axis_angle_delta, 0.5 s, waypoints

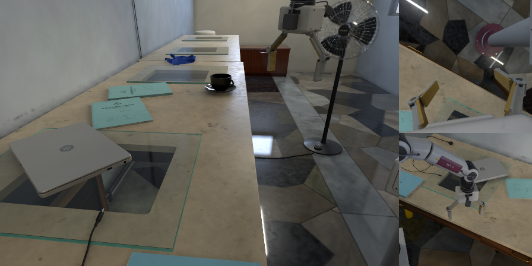R 58 -418 199, 0 0 -100, 4 100 0, 144. Camera 716 6 379, -54 -72 -44, -79 61 -2

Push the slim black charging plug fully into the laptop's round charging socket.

position: 13.0 0.3 -2.7; rotation: -0.07 -0.08 -0.99 29.6; gripper: 11.0
